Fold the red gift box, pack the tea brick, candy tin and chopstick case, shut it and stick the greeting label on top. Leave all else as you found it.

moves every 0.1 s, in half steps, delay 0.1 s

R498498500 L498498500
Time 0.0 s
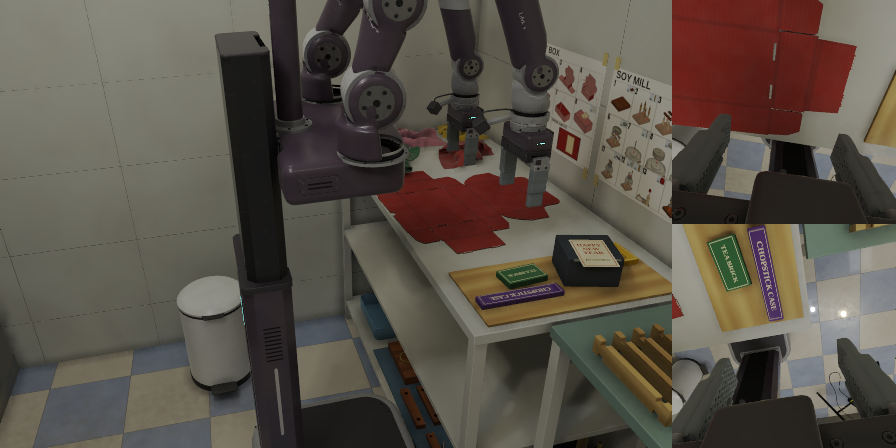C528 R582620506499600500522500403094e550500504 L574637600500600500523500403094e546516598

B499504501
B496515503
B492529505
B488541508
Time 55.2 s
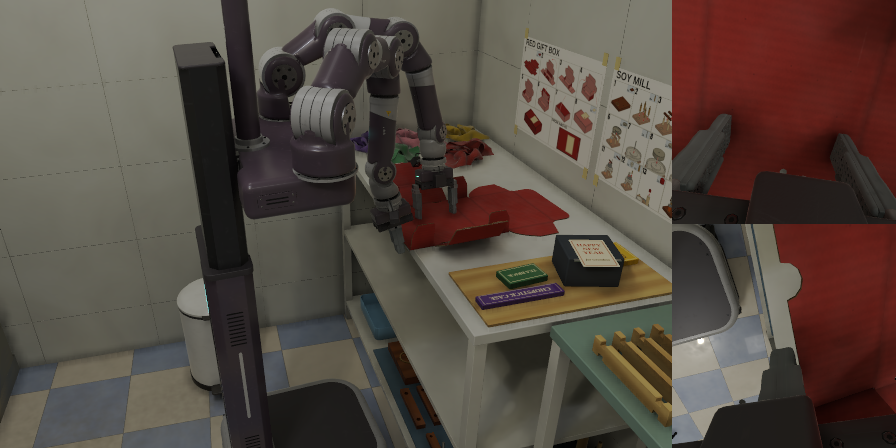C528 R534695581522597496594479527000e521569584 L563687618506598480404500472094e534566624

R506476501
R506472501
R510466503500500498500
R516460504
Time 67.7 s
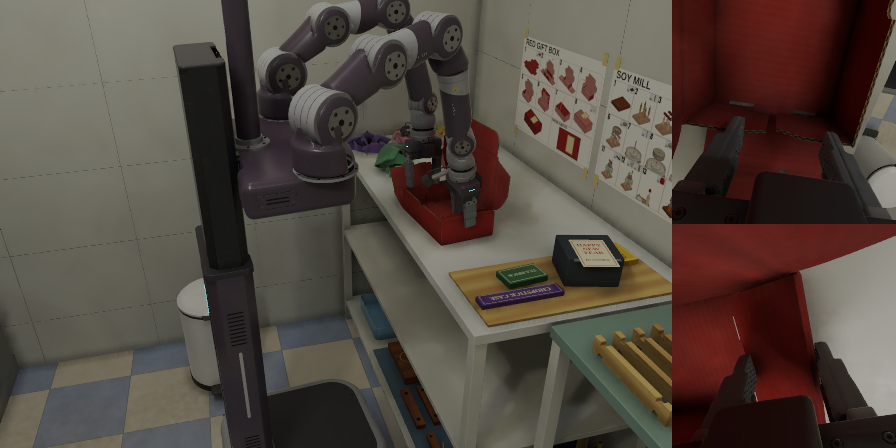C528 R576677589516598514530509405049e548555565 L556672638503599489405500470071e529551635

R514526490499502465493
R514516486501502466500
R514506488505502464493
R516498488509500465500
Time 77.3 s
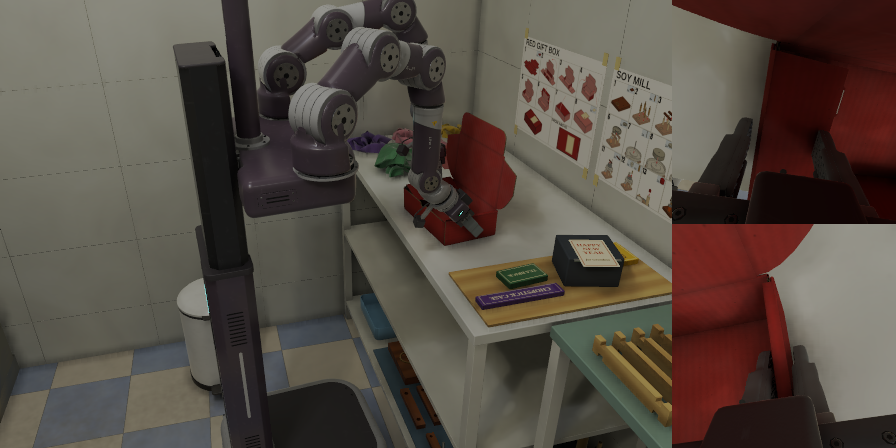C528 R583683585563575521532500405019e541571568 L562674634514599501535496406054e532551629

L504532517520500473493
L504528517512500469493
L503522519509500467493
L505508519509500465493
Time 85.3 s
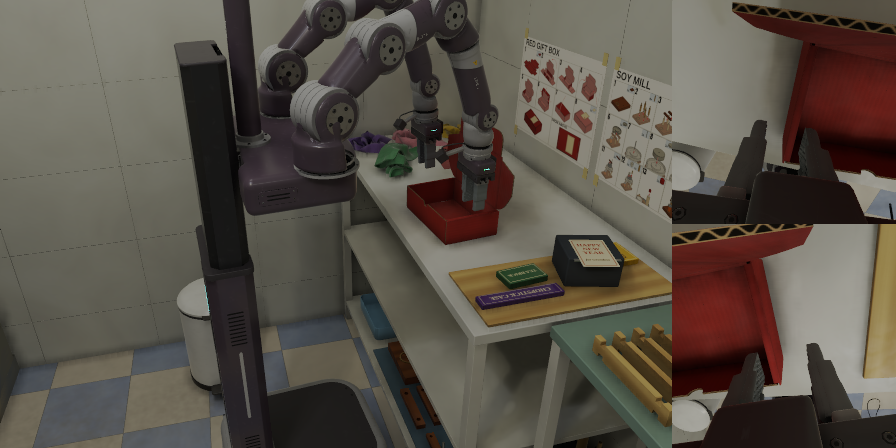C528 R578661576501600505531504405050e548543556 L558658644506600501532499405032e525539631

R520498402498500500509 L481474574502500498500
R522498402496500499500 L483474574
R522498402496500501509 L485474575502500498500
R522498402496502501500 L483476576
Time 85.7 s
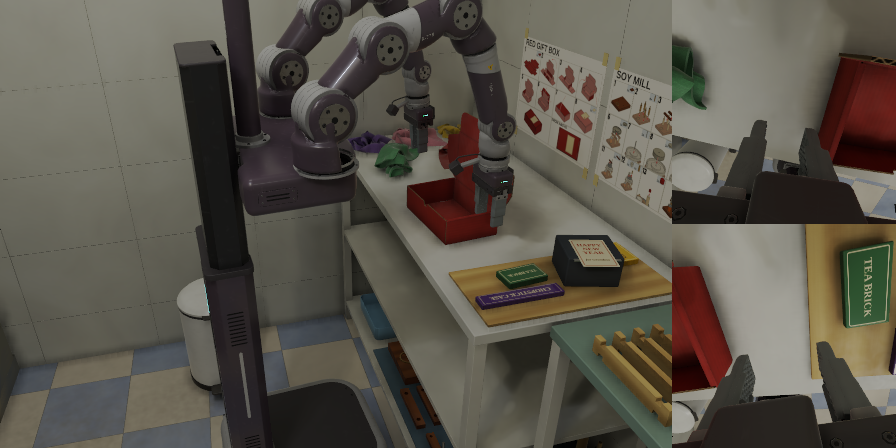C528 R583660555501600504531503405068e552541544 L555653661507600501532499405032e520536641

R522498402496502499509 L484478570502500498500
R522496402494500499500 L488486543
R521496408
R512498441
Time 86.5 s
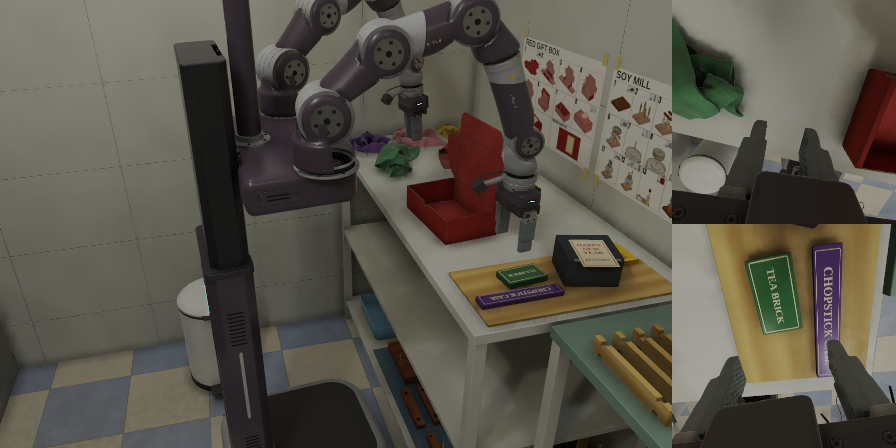C528 R589660530500600501530501405077e556540526 L553649673508600503532500405032e515535647

hold
L496496497
R498498498
L496498497
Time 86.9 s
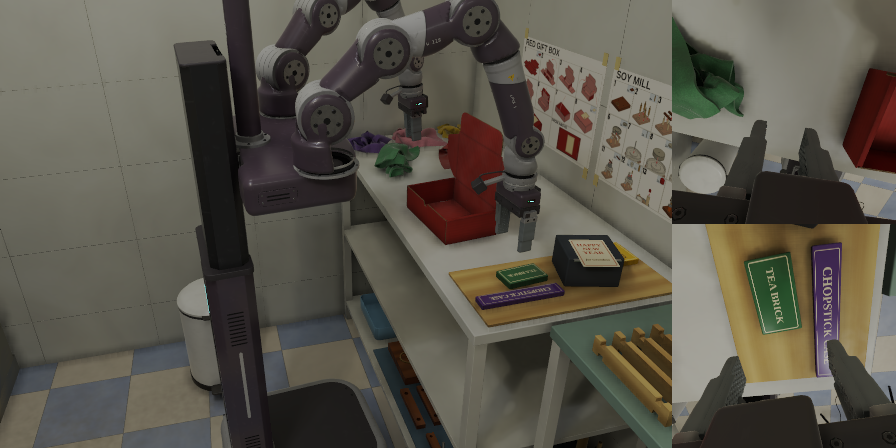C528 R589660530501600501530500405077e556540526 L553649673508600503532500405032e515535647

hold
hold
hold
R513530508500502500497
R526562516
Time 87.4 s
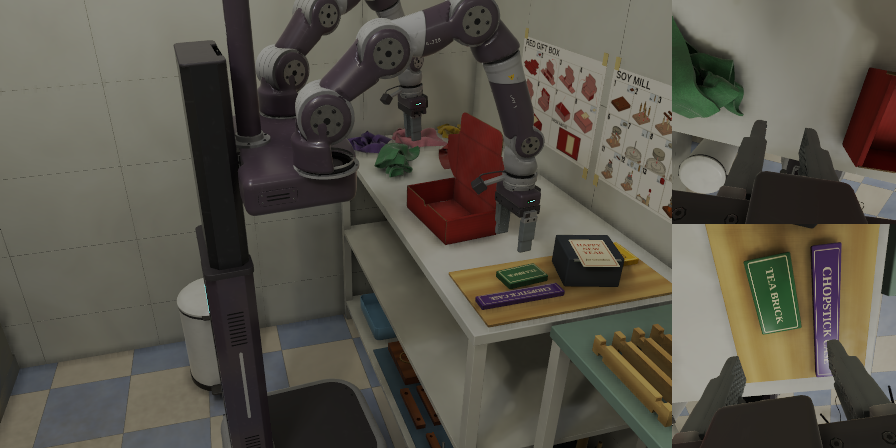C528 R590660530501600500530500405077e556540526 L552649672508600503532500405032e515535647

R534576519
R534574517
R522576513
R511576508
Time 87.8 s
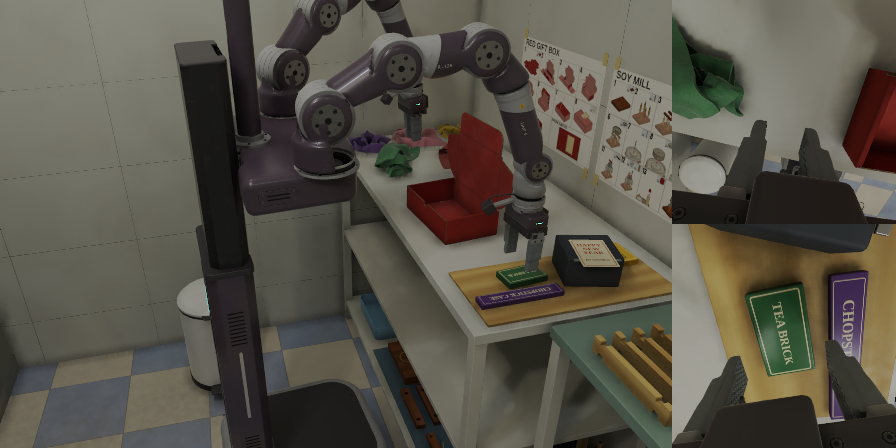C528 R597677534500600500530500404074e563556529 L553649672508600503532500405032e515535647

R504554503
R500528500
hold
R498502500498500500500
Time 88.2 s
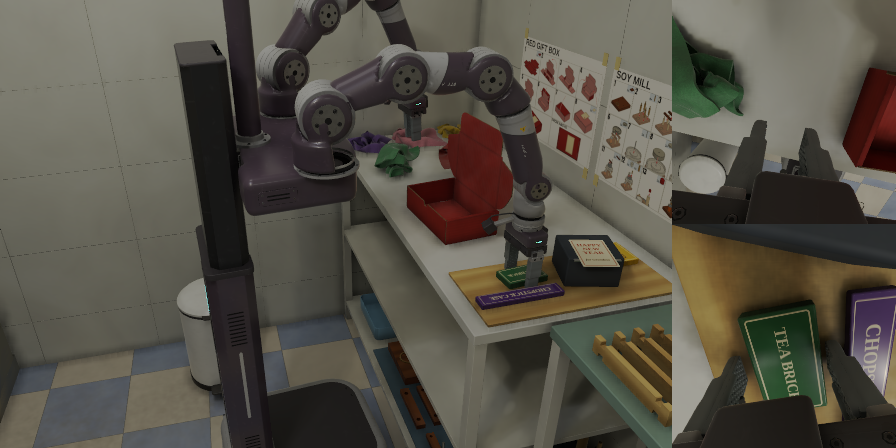C528 R598687535500600500530500404074e566567530 L552649672508600503532500405032e515535647

hold
hold
hold
R498498498500500500460
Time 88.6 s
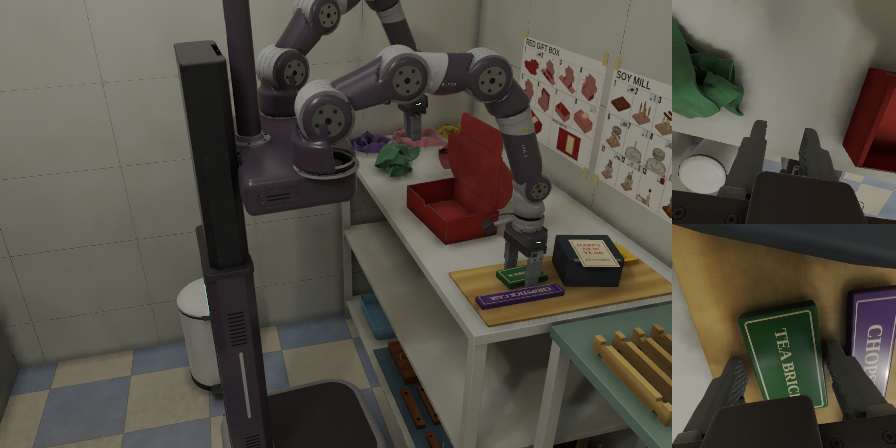C528 R598687535500600499530499404074e566567530 L552649672508600503532500405032e515535647

R498498498500500500460
R498498500500500498460
R498498500500500498490
R498498500500500500490
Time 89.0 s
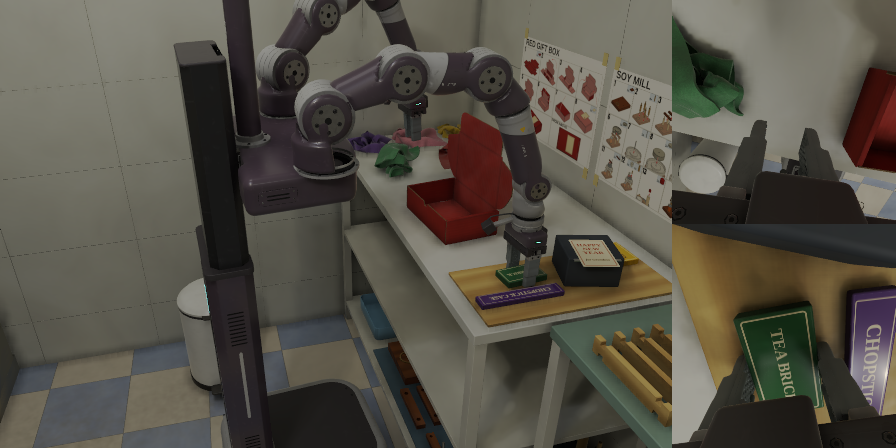C528 R598687535501600499530499404057e566567530 L552649672508600503532500405032e515535647

R498498500500500500490
hold
hold
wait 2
R498452498
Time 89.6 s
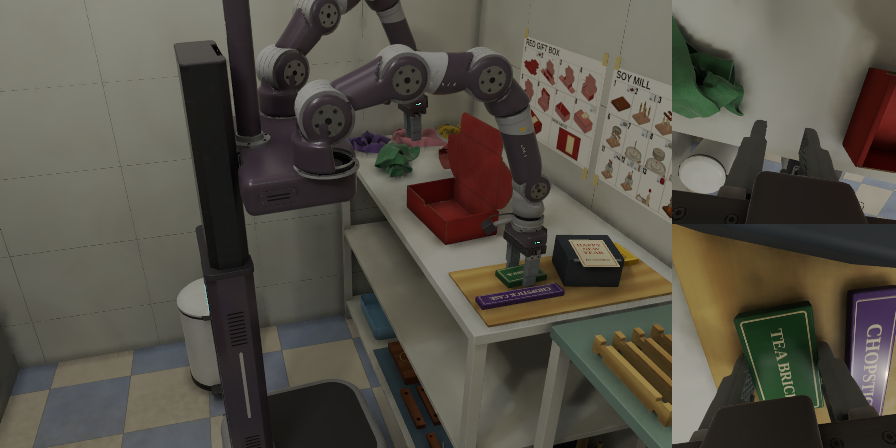C528 R598687535500600499530499404057e566567530 L552649672508600503532500405032e515535647

R498406498
R498386500
R495394505
R483422532
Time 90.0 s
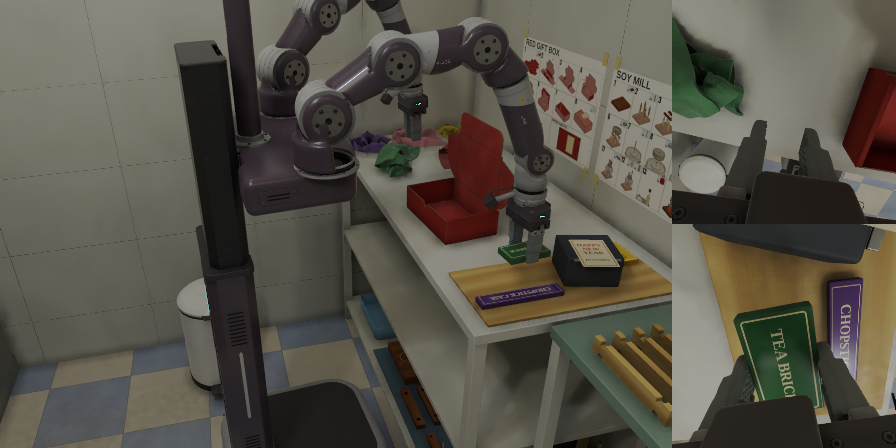C528 R598668535501600500530499404057e562553530 L552649672508600503532500405032e515535647

R469454564
R458482585
R452498596502498502500
R452504600
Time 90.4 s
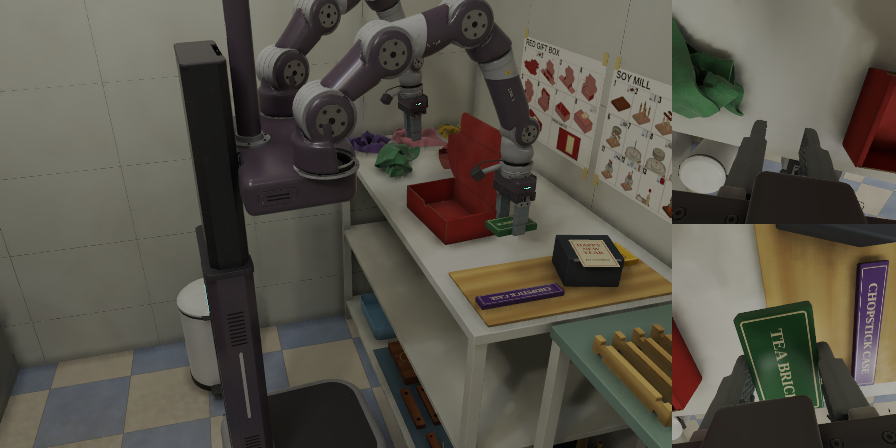C528 R591660549501600499530499405057e556543537 L552649672508600503532500405032e515535647

R452504598
R454506599
R455506601
R459504603
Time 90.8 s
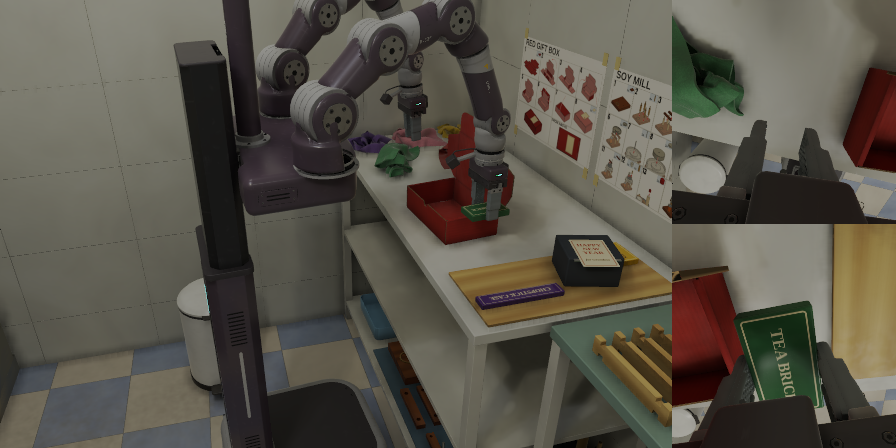C528 R581662571500600499530499405057e551544551 L552649673508600503532500405032e515535647

R463502604
R465504604
R465504604
R463502604
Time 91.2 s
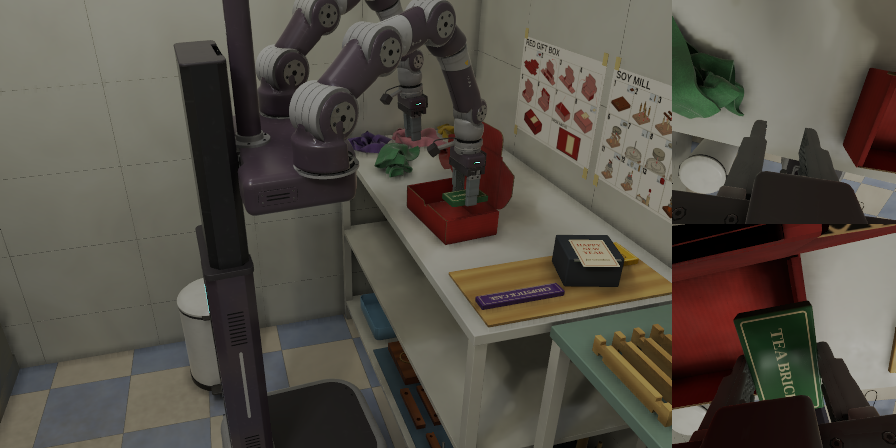C528 R574663593500600499530499405057e544548565 L552649673508600503532500405032e515535647

R465502604
R465504602
R467502594
R477500559
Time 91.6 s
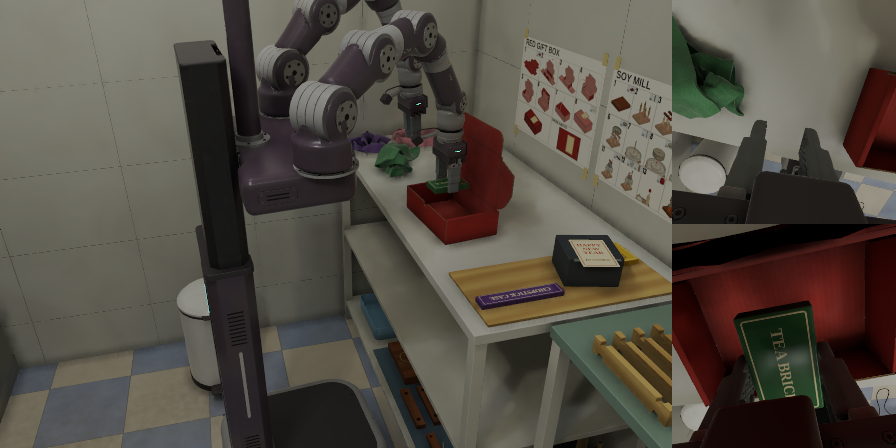C528 R566664615500600499530499405057e537556577 L552649673508600503532500405032e515535647

R491498521
hold
hold
R512524504
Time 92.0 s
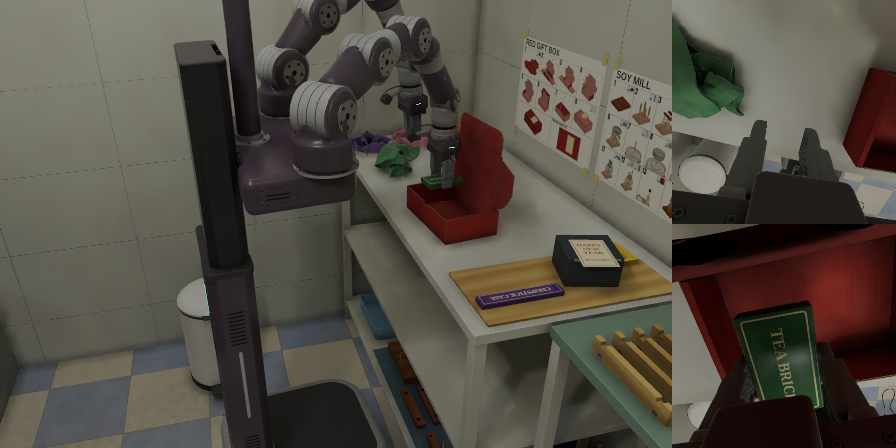C528 R565664620500600500530500405057e535559580 L552649673508600503532500405032e515535647

R521550511502498498500
R517564508
R508566503
R500566498
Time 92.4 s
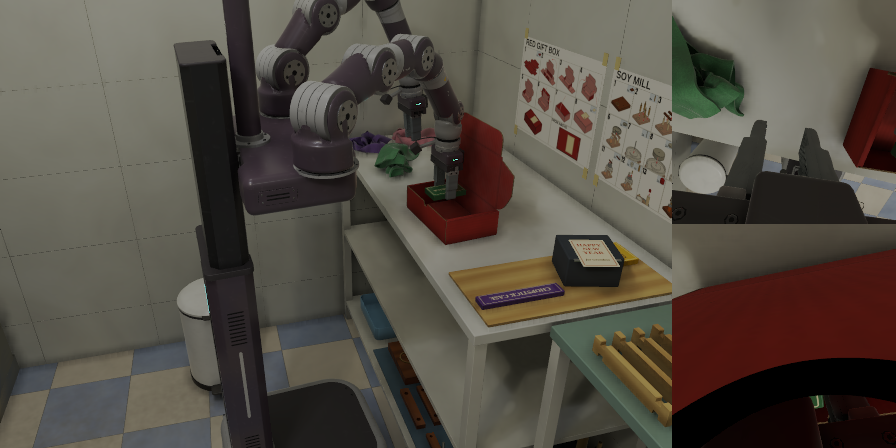C528 R568675622500600500531500405057e537569581 L552649673508600502532500405032e515535647

R498562498
R498544498
R498524498
R498510498
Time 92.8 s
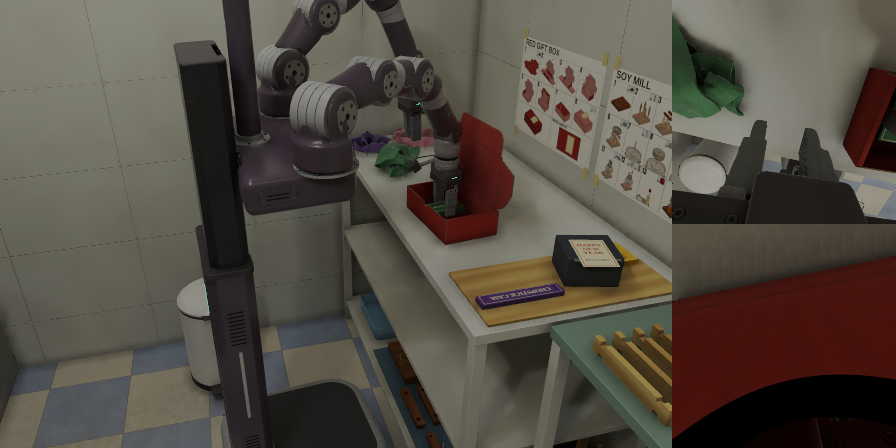C528 R568687622500600500531500405057e538581582 L552649673508600503532500405032e515535647

R498502498500500500514
hold
hold
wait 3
R498454498
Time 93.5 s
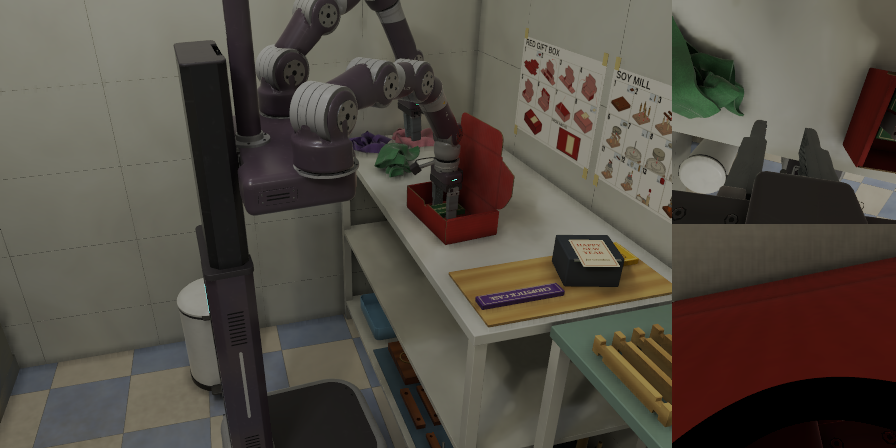C528 R568688622500600500531500405071e538582582 L552649673508600502532500405032e515535647

R497410495
R494394483
R489404464
R483430437
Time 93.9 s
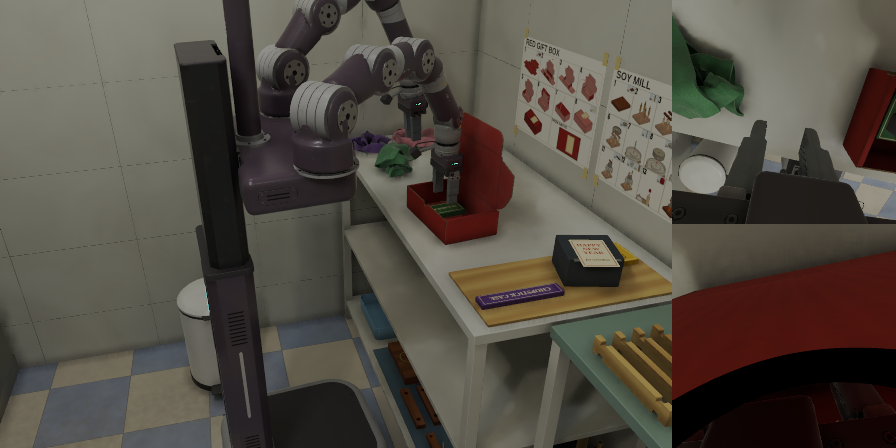C528 R568673621501600501531501405071e537567581 L552649673508600502532500405032e515535647

R476458412
R472476397496500501500
R470484395
R470488395
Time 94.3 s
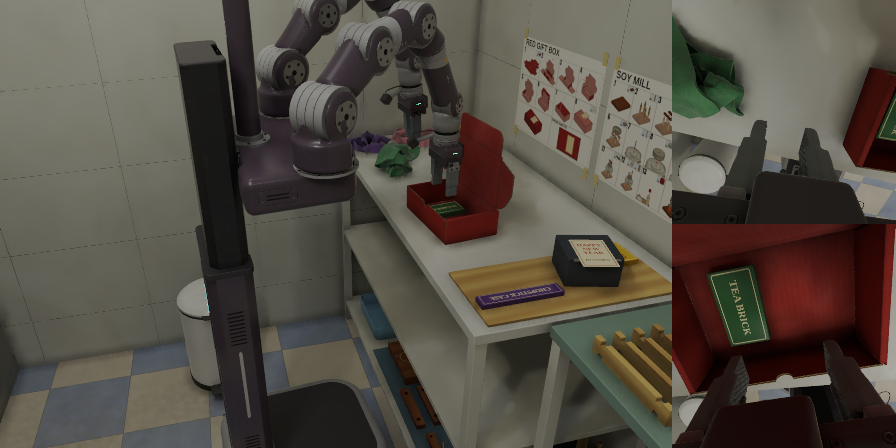C528 R563663605501600500531500405071e536549573 L552649673508600502532500405032e515535647

R470490395e508456461 Le500502500
R471490393495500503500e510462459
R471490393493500505500e510470457
R471492393491500509500e512478457
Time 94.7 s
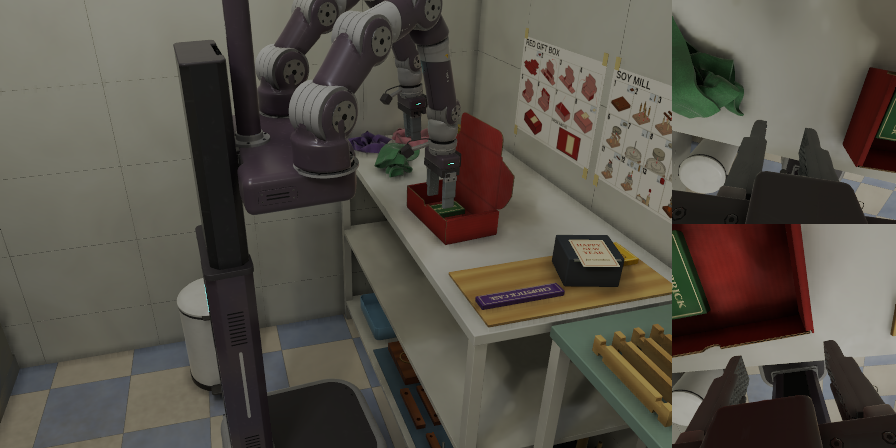C528 R558661583500600499531499405071e537539564 L552649673508600502532500405032e515535647

R471490393488500512500e518482458 Le500500500
R471490393488500514500
R471492393490502515500
R469492393492502515500
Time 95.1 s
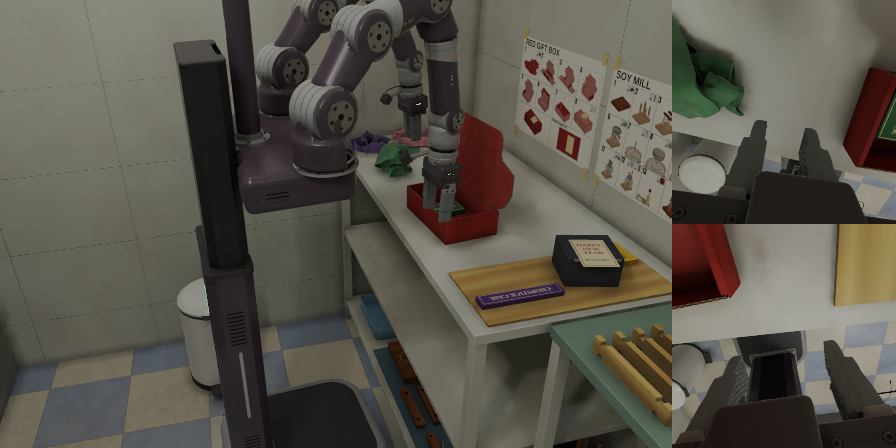C528 R552659560492599493532496405071e541534554 L552649673508600502532500405032e515535647

R469490393496500516500
R470490395498500516500
R470490395500500516500
R471490393504500513500
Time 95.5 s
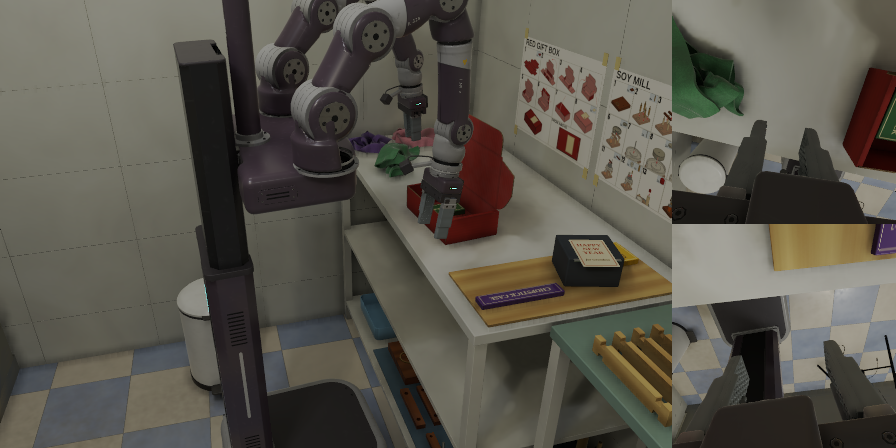C528 R546657538481598491531497405071e546532539 L552649673508600502532500405032e515535647

R471490393509502511500
R469490393511502510500
R469490393513502506503
R470490395514502500500
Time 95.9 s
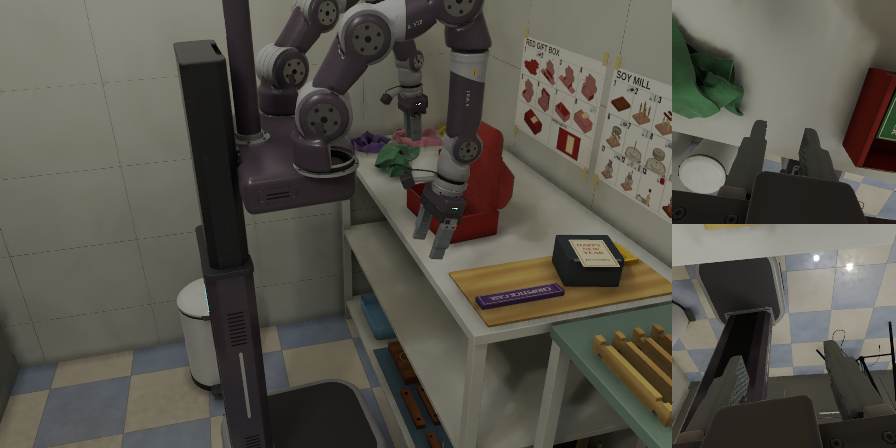C528 R540655516473596498530507405071e548531517 L552649672508600502532500405032e515535647

R470488395513502494500
R468488395510502489500
R468490395508502487500
R470490397504502486500
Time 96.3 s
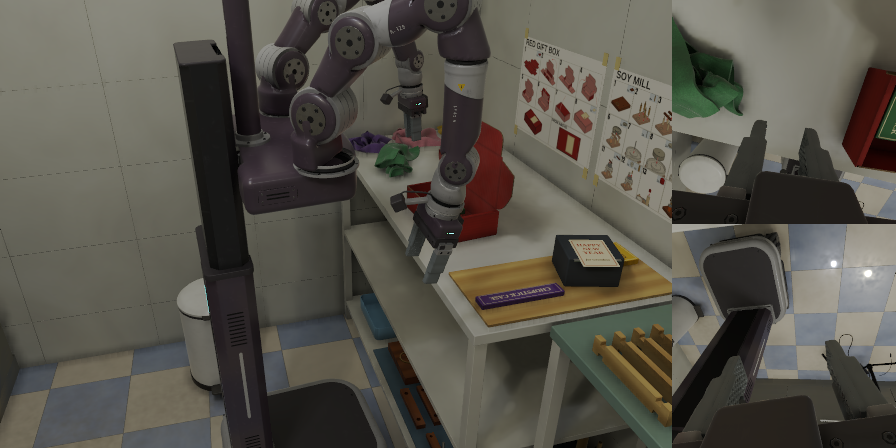C528 R534653493477597510529517406074e540528491 L552649672508600502532500405032e515535647

R468490397498502484500
R470488395494500483500
R468488397490500484500
R468490397488502488500
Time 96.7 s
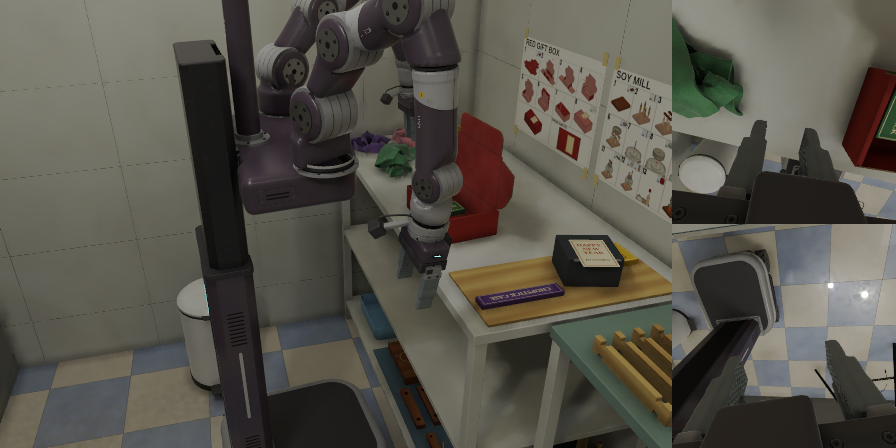C528 R528651471489599513530515406074e525526475 L552649672508600503532500405032e515535647

R468490395485500490500
R468488395485500490500
R468488395483500492500
R468488397481500493500
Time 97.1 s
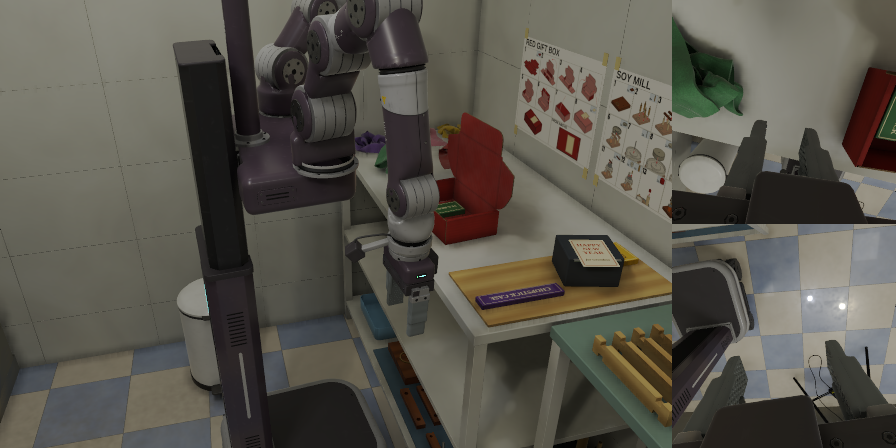C528 R522649449499600504530504405074e513526467 L552649672508600503532500405032e515535647

R471490403482500496500
R480492439488500496500
R491496479
hold
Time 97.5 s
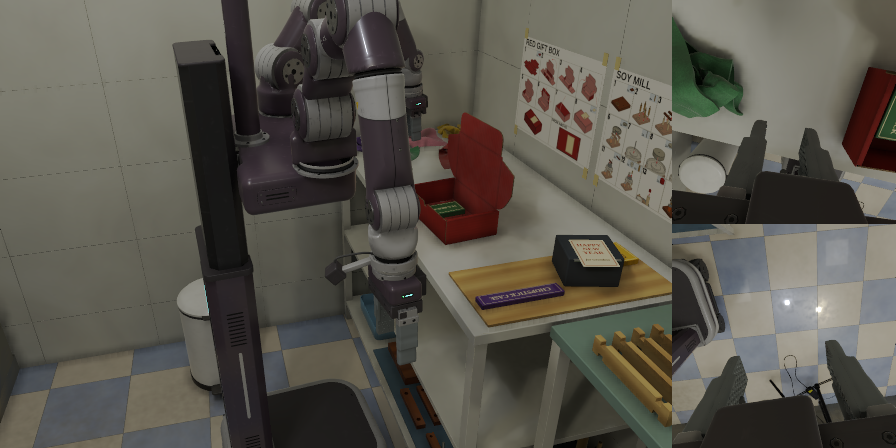C528 R517648431503600494530494405074e506527463 L552649672508600503532500405032e515535647

hold
hold
hold
hold
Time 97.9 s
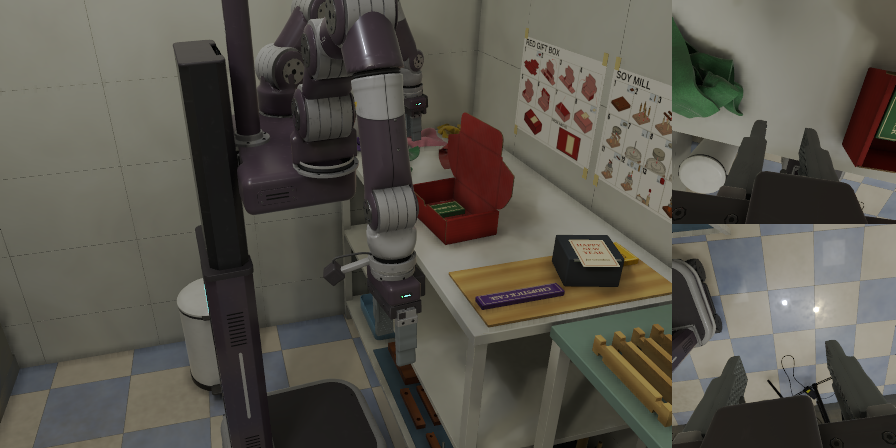C528 R517648430503600493530493405074e506527463 L552649672508600503532500405032e515535647

R498500502
hold
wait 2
B500500502
R498498502 B499498506
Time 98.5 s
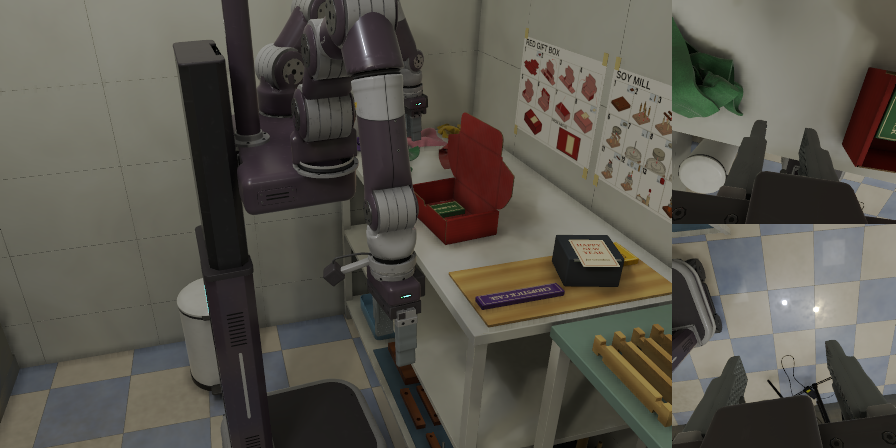C528 R517648430503600493530493405074e506527463 L552649672508600503532500405032e515535647

B497497513
B495495521
R498498500 B493493528
B492491534
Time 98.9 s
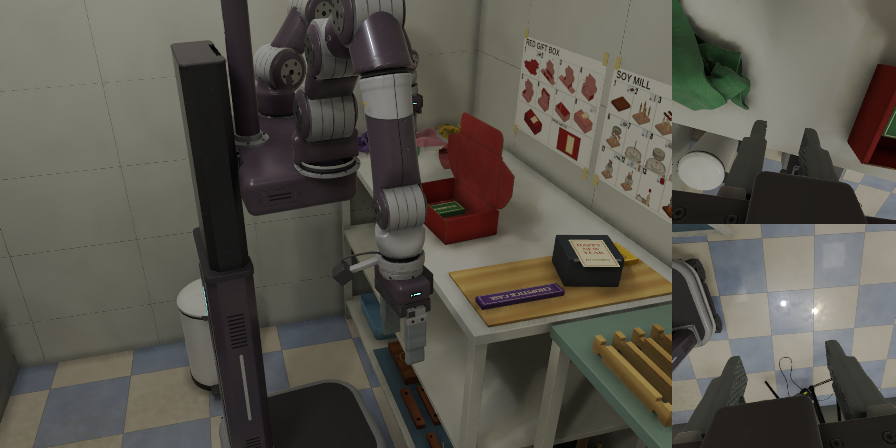C528 R521648431503600493534492406074e509527463 L547649674508600503536500407032e511535648

B491489540
B489488547
B488486553
B487485558
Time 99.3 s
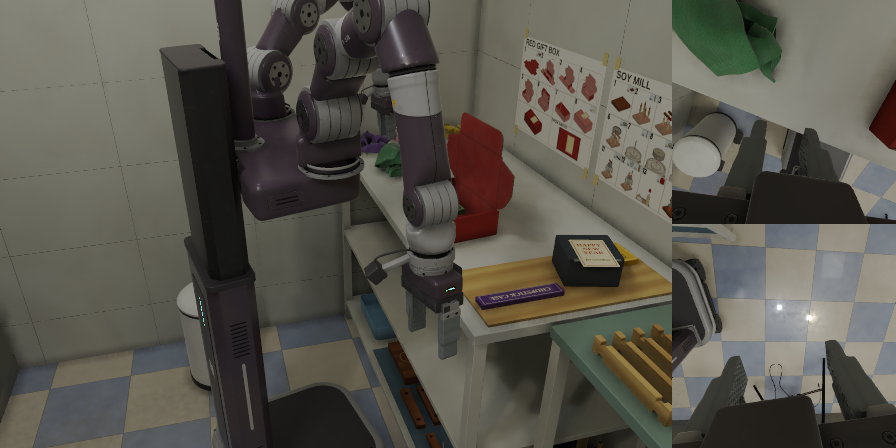C528 R533648434504600494545492411074e518527464 L531649678508600504547500411032e497535647

B486484563
B485482568
B484481572
B483480575
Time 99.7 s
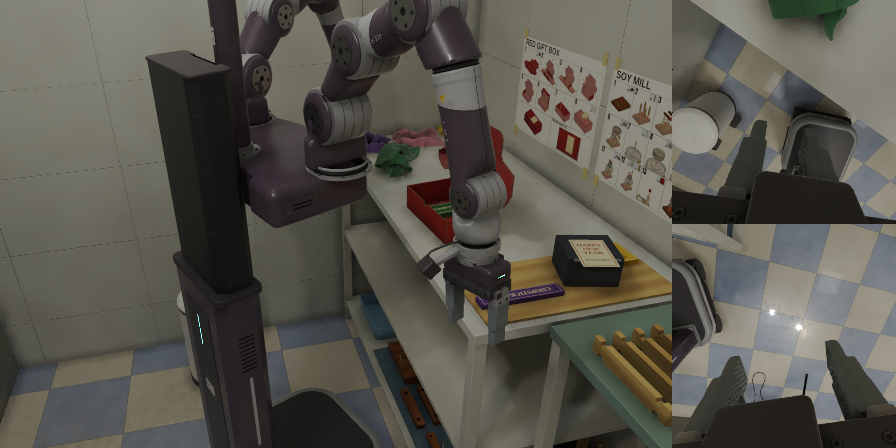C528 R552648441505600494561492421074e531527468 L504649680507600505562500422032e477535644

B483479578
B483478581
B482478583
B481478584
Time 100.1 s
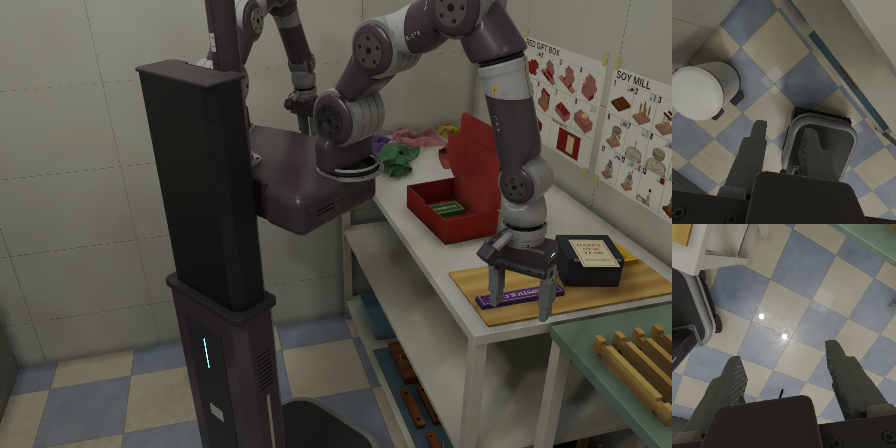C528 R574648454506600496578492437074e547527475 L470649676505600507579500439032e453535634

B481478584
B482477584
B482477584
B482478583
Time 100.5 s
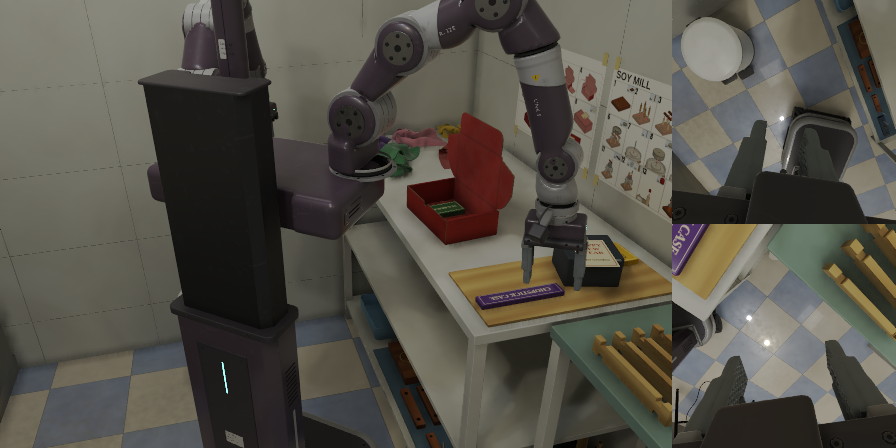C528 R592647474507600498591492459074e561527488 L436649662504600508592500460032e430535617

B482479581
B483479579
B484480576
B484481572
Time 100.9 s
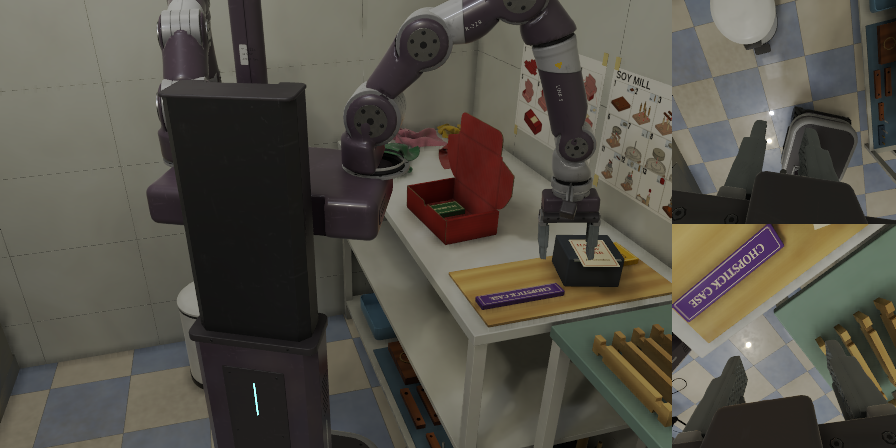C528 R605648497507600499598493482074e572527503 L408649641502600508599500484032e413535596

B485482567
B486483563
B487485558
B488486553
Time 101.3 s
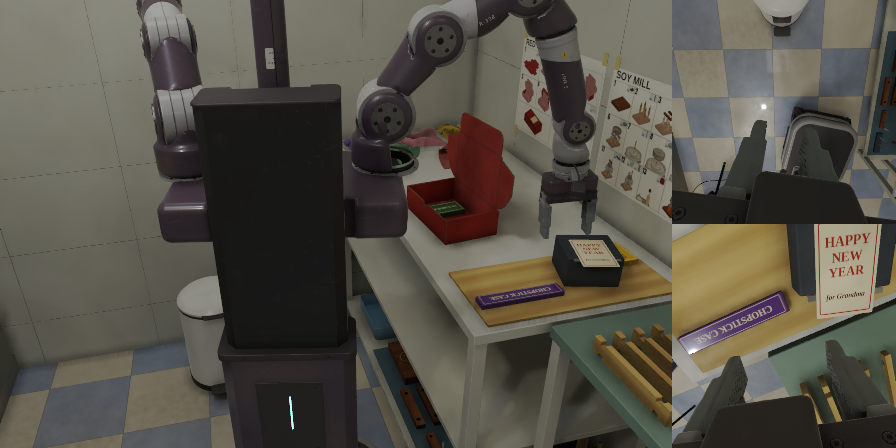C528 R612648518507600501600493503074e577527517 L389649619500600509600500505032e403535576

B489488547
B491490541
B492491535
B494493528
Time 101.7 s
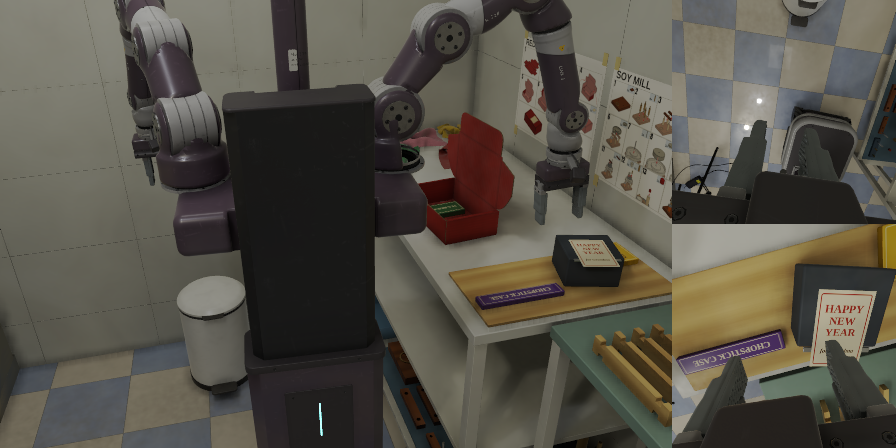C528 R613648534507600502598493518074e579527528 L378649601498600509598500519032e398535561

B495495521
B497496513
B498498506
hold
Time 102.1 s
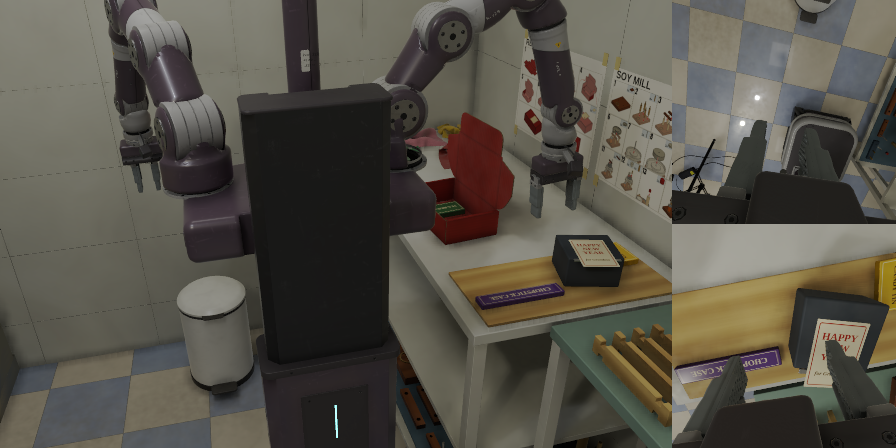C528 R613648541507600503597493524074e580527533 L374649592498600508597500526032e397535553

hold
R538506505500500498500
R579514511501502496500
R595518513501502496500
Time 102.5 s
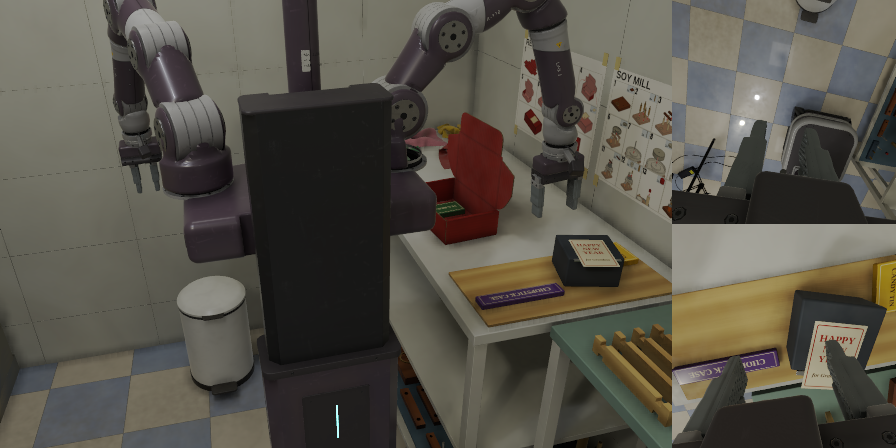C528 R616648542508600503597492524074e582529533 L374649592498600508597500526032e397535553

R597518514501502496500
R595516513501502494500
R593516513
R593516513501500494500
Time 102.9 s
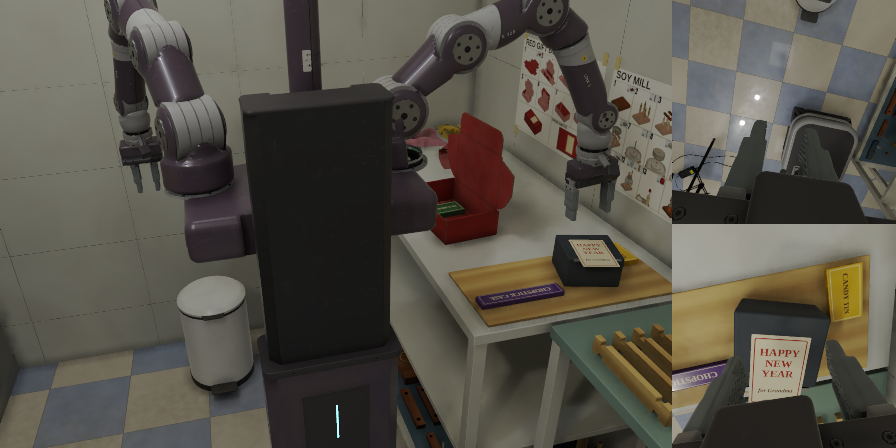C528 R637653545510600503597490523074e590540534 L374649592498600508597500526032e397535553

R591518513501502492500
R575536511
R553550508
R528536502501500496500
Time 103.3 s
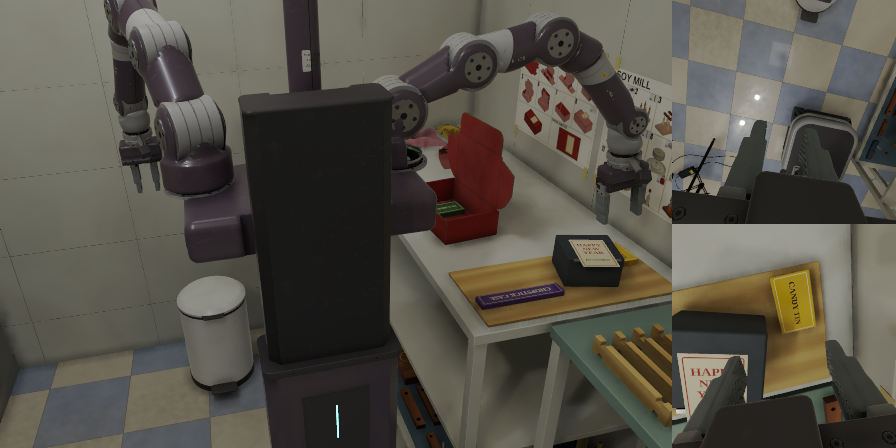C528 R656658549512599503597488522074e598555536 L374649592498600508597500526032e397535553

hold
R500498498
hold
R499500504
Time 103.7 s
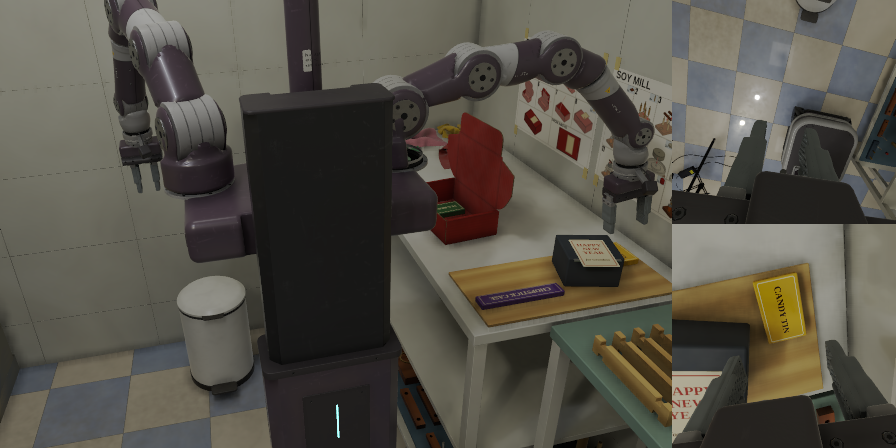C528 R659663549513599503597486522074e599562536 L374649592498600508597500526032e397535553

R494510531
R490524557
R495546550
R500568526
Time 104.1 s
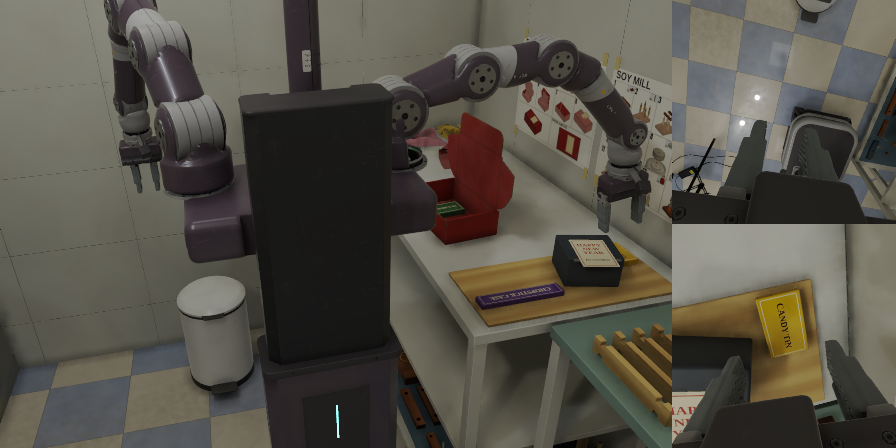C528 R658666556513599503597486522074e599565540 L374649592498600508597500526032e397535553

R507578509
R510576501
R506554499
R502528498
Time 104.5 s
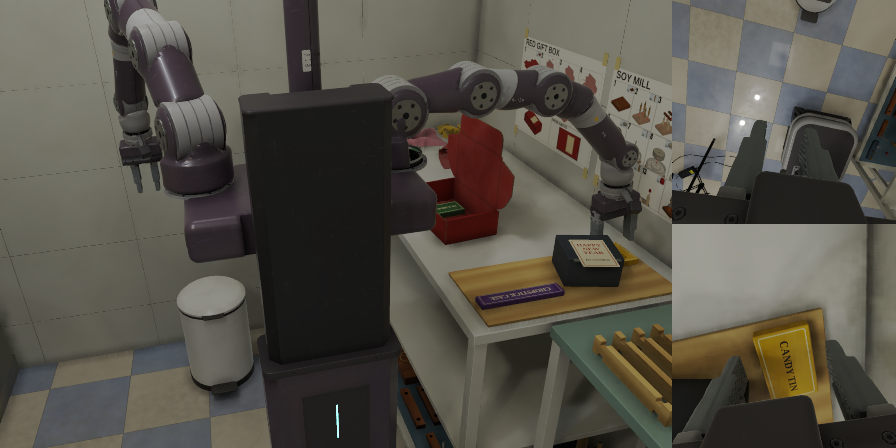C528 R660682560513599503597487522074e600582542 L374649592498600508597500526032e397535553

R500510498
R500504498
hold
hold
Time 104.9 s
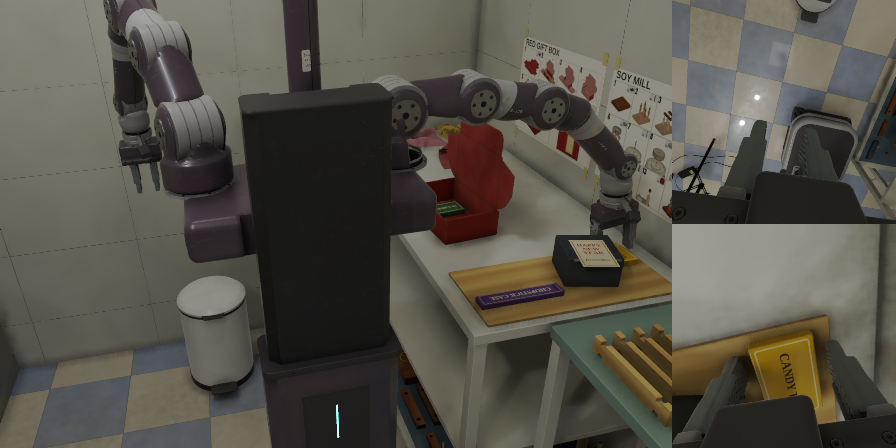C528 R660686560513599503597486522074e600587542 L374649592498600508597500526032e397535553

hold
R500502498500500498460
R500502498500500498460
R500500498500500498460
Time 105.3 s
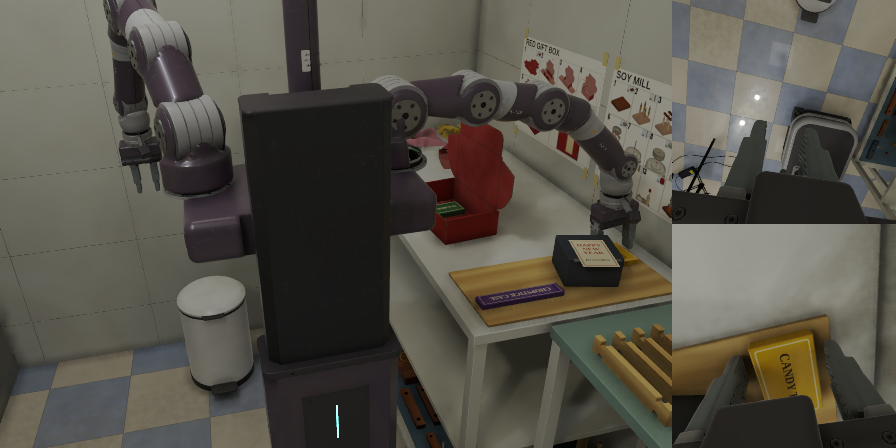C528 R660686560513599503597486522057e600587542 L374649592498600508597500526032e397535553

R500500498500500498490
R498502498500500498490
R498502498500500500490
hold
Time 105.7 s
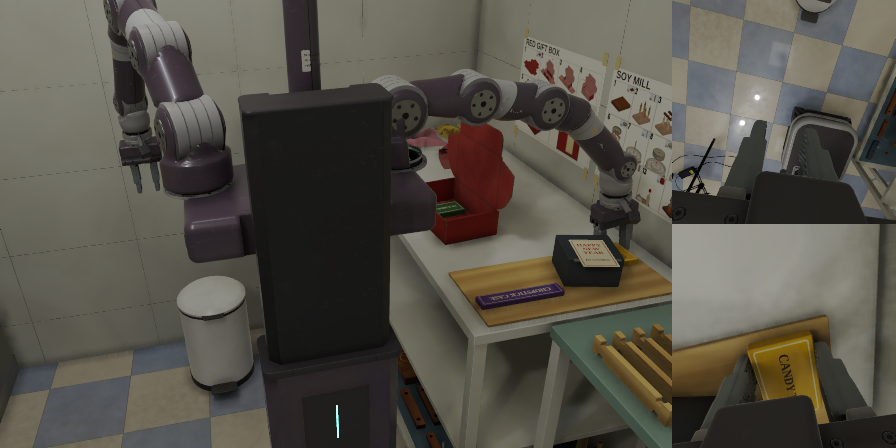C528 R660686560514599503596486522055e600586542 L374649592498600508597500526032e397535553

hold
hold
hold
R498456498
R498412498500502500500
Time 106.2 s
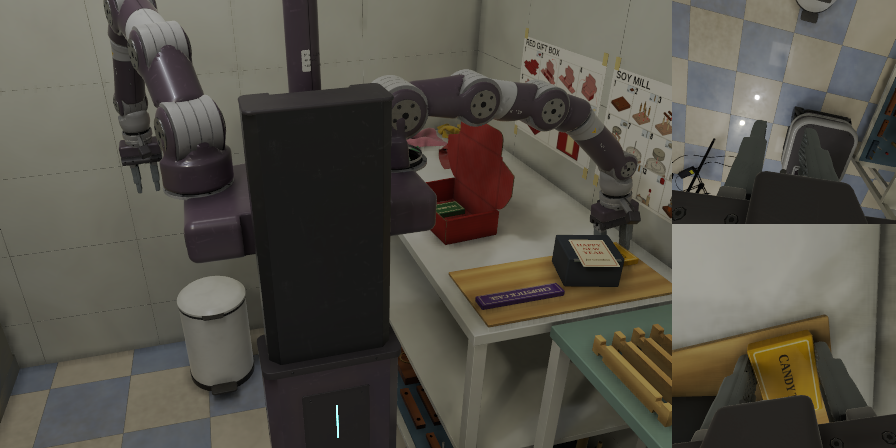C528 R660686560514599503597486522055e600587542 L374649592498600508597500526032e397535553

R498388498500506500500
R490392497500514502500
R465416491501532504500
R435446485503550506500
